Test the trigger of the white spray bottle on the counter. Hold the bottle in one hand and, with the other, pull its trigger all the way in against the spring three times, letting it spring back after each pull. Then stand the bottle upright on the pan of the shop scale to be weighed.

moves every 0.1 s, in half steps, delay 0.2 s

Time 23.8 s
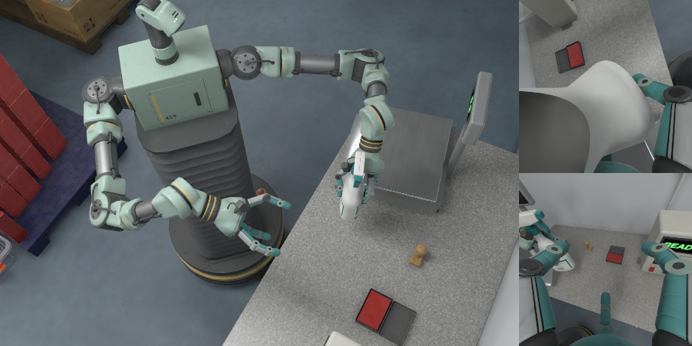C559 R482780373587545482458553426115t500434647i557533647m443533647e372791398 L540821417482582446405500532043t500551646i512485643m487486642e551795516

L581476584500480500500
L575480585500478500500
L571482584500480500500i494525489m500522494
L565486581500480500500
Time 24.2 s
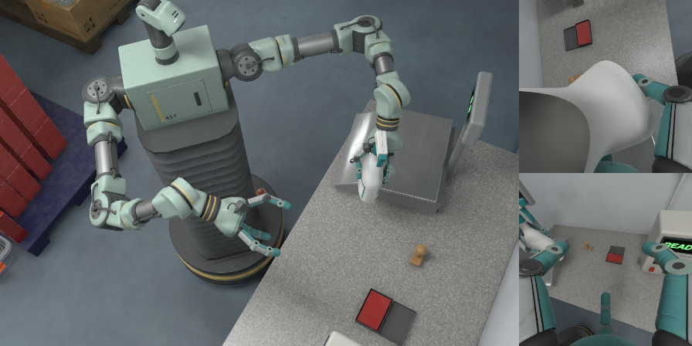C559 R482780373587545482458553426115t500434647i557533647m443533647e372791398 L555817430488582445402500520043t500551646i512485643m486486642e550777532

L564488578500482500500
L558490575500482500500
L555492572500484500500
L549494569500484500500
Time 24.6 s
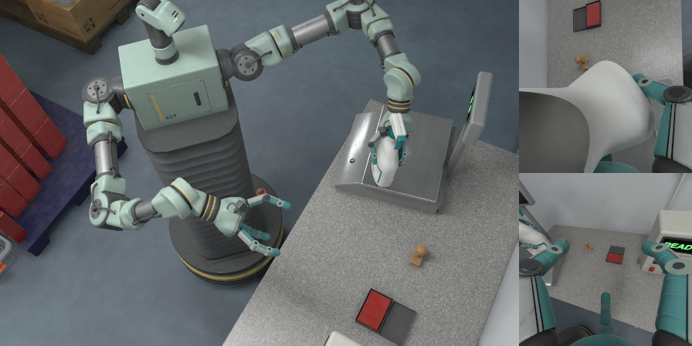C559 R481780373587545482458553427115t500434647i557533647m443533647e372791398 L566816442494582443400500510043t500551646i512485643m486486642e545764542

L544496564500486500500
L541496559500486500500
L536500554502488500500
L531510547502488500500
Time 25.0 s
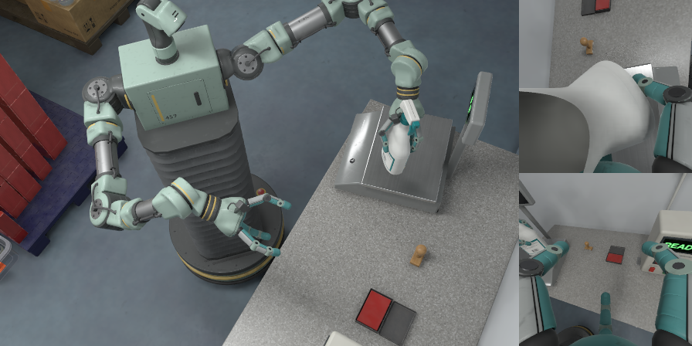C559 R482780373587545482458553426115t500434647i557533647m443533647e372791398 L575816452499582443400500501043t500551646i512485643m486486642e542759549

L525520540
L516528530500494500500
L508532520
L503532513
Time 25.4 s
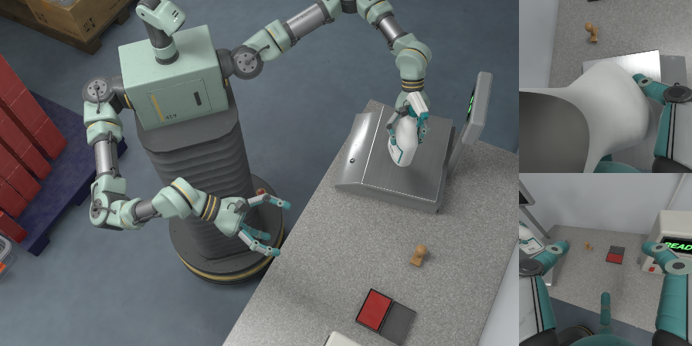C559 R482780373587545482458553426115t500434647i557533647m443533647e372791398 L581818459503582443400500495043t500551646i512485643m486486642e540759552

L498530508
L495526505
L495520503
L495516503
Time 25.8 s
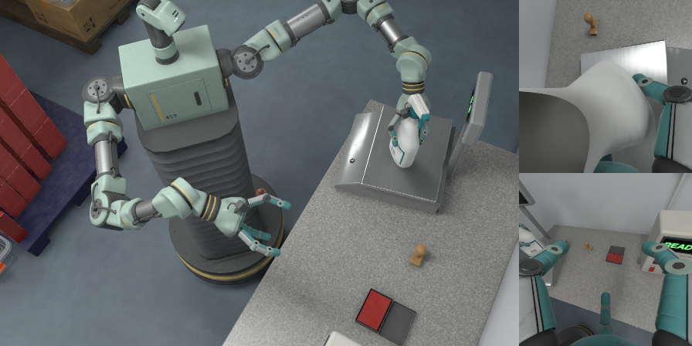C559 R482780373587545482458553427115t500434647i557533647m443533647e372791398 L583825462504582443400500493043t500551646i512485643m486486642e540760552

L496510501
L495504503
hold
hold
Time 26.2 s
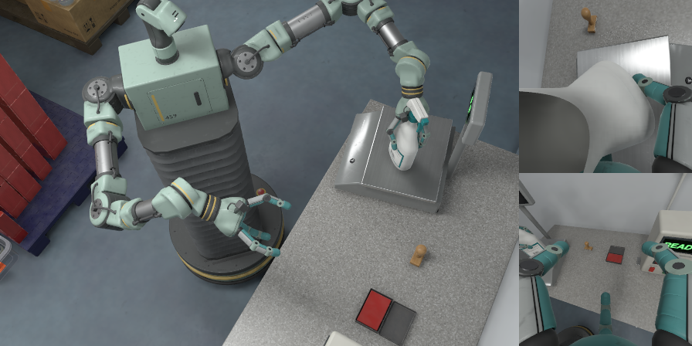C559 R482780373587545482458553427115t500434647i557533647m443533647e372791398 L583829462504582443400500493043t500551646i512485643m486486642e541761552

hold
L496498501t500480497i494509495m503507498
Lt500501500i499500500m500501500
Lt500502500i501500500m499499500
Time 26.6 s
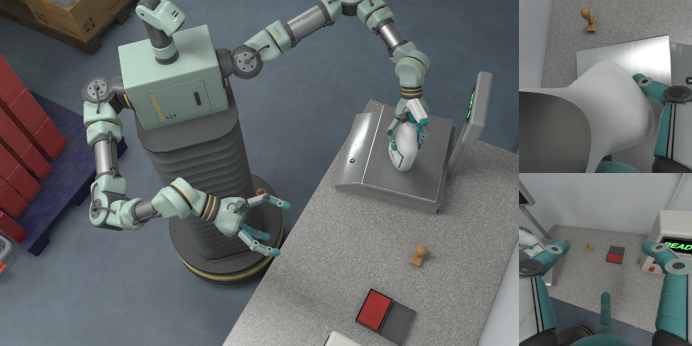C559 R481780373587545482458553427115t500434647i557533647m443533647e372791398 L583829462504582443400500493043t500551646i512485643m486486642e541762552

Lt500503500i503500500m497500500
Lt500503500i504499500m496499500
Lt500507500i514496501m485495502
L498498502t500514500i534485502m466485503
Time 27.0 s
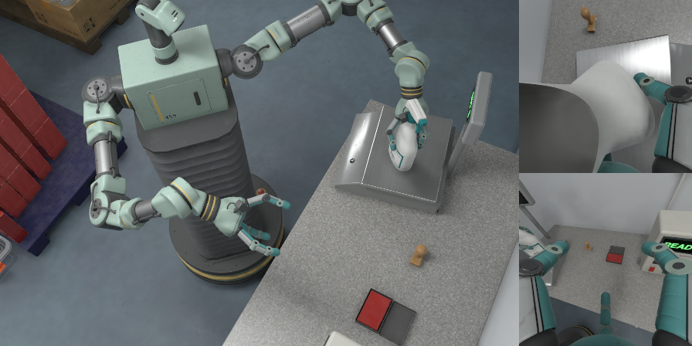C559 R481780373587545482458553426115t500434647i557533647m443533647e372791398 L583829462504582443400500493048t500554646i513483643m486485642e541762552

Lt500520500i539485502m463483503
Lt500515501i531487502m470486502
L498498502t500509500i517494500m484493500
Lt500501500
